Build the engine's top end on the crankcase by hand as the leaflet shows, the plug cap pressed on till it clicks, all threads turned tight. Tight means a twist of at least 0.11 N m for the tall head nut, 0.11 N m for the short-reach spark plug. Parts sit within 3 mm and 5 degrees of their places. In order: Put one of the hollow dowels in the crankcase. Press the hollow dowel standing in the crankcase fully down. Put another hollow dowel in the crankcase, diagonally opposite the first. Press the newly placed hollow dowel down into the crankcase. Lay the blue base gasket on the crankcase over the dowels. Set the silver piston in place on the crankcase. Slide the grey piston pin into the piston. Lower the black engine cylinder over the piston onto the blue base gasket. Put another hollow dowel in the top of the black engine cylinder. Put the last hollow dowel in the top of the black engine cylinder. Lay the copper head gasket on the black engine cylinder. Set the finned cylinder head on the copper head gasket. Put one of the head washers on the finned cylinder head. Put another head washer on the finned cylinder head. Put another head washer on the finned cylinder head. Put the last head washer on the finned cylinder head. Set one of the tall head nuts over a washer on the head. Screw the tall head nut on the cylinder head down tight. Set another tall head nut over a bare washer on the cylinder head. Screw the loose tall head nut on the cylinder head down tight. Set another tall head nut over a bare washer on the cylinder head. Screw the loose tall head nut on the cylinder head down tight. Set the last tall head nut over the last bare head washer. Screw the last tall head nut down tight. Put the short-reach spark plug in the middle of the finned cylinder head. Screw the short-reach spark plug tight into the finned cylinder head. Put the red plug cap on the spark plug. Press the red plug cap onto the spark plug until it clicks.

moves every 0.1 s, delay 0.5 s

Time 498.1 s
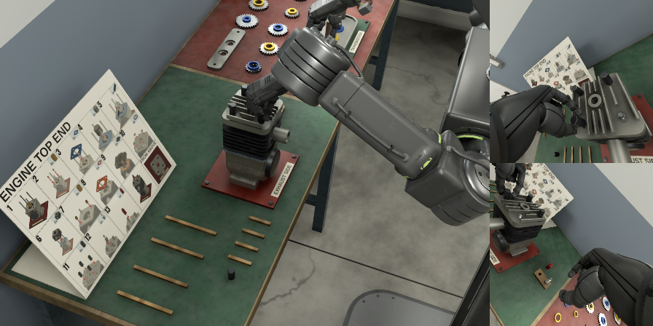C547 R549718557500600500401500513014t513520604i513558605m505537562r492534555l482533550e644674578 L513726498499600499600501506002t503472605i524452606m505463558r491466552l482465547e530644434

Lt498487497i502514496
hold
Lt498487496i502513495
Lt499486496i502513495
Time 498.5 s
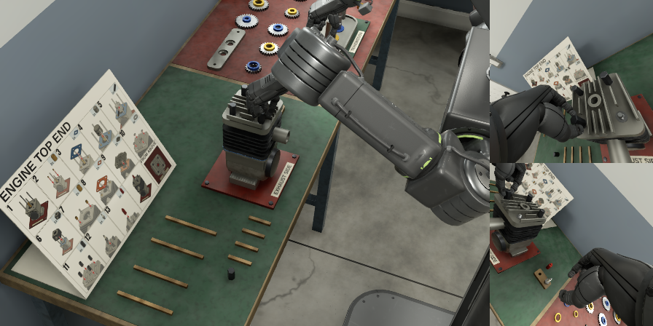C547 R549718557500600499401500513014t513520604i513558605m505537562r492534555l482533550e644674578 L513726498499600499600501506008t514476605i514448606m505463558r491466552l482465547e530644434

Li502513495
Lt501485496i502513495
Lt501485497
Li500514495
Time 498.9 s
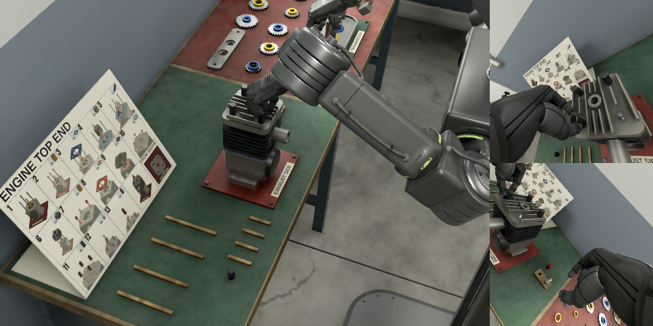C547 R549718557500600500401500513014t513520604i513558605m505537562r492534555l482533550e644674578 L513726498499600499600501506004t512474605i514451606m505463558r491466552l482465547e530644434

Lt503485497
Lt497498500i502502500
Lt495500500i504500500
Lt495501499i505499499
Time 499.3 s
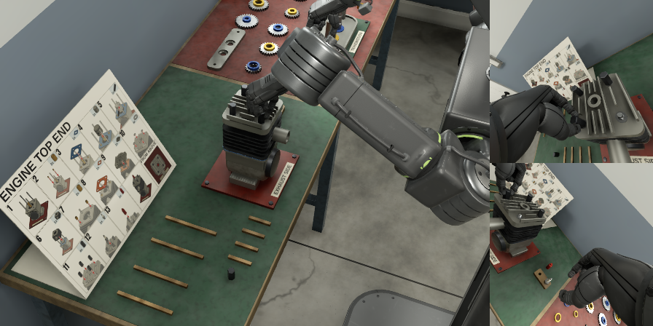C547 R549718557500600499401500513014t513520604i513558605m505537562r492534555l482533550e644674578 L513726498499600499600501506002t509473605i517452606m505463558r491466552l482465547e530644434

L500500498t499503499i502497499
Lt504505500i496495500
Lt509506500i491494500
Lt511504500i490496500
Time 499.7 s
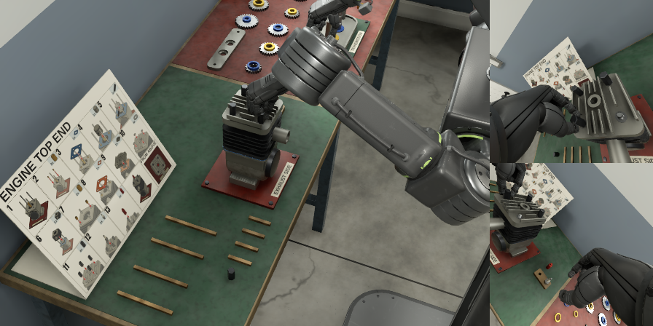C547 R549718557500600499401500513014t513520604i513558605m505537562r492534555l482533550e644673578 L513726498499600499600501506000t506471605i520453606m505463558r491466552l482465547e530644434

Lt508500500i494501500
Lt504493499i498508499
Lt501487497i501514497
Lt501485496i502514496
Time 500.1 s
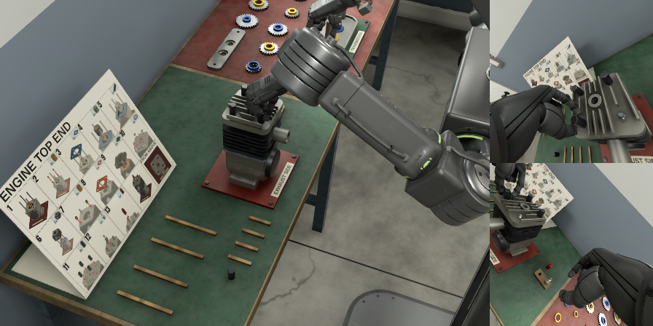C547 R549718557500600500401500513014t513520604i513558605m505537562r492534555l482533550e644674578 L513726498499600499600501506004t504474604i523450605m505463558r491466552l482465547e530644434

Lt498486497i502513496
hold
Lt498486496i503513495
Lt499485496
